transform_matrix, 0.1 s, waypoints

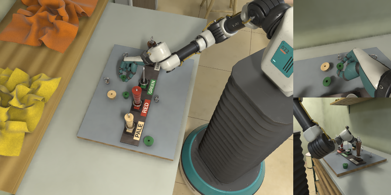R 466 -448 88, 63 24 -74, 35 -94 0, 10, tips 15 28 124, 16 61 125, 6 44 67, -10 40 59, -21 39 53. Base. Camera 754 261 1162, -26 -44 -86, -86 50 0
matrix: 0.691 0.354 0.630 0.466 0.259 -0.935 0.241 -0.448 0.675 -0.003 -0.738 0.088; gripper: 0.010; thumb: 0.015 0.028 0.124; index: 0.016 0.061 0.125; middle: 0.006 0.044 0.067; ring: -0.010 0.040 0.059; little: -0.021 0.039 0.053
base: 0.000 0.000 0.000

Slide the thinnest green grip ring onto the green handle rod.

matrix: 0.694 0.357 0.625 0.442 0.268 -0.934 0.237 -0.437 0.668 0.003 -0.744 0.156; gripper: 0.000; thumb: 0.016 0.037 0.122; index: 0.017 0.053 0.123; middle: 0.006 0.044 0.064; ring: -0.010 0.041 0.058; little: -0.021 0.040 0.052
base: 0.000 0.000 0.001
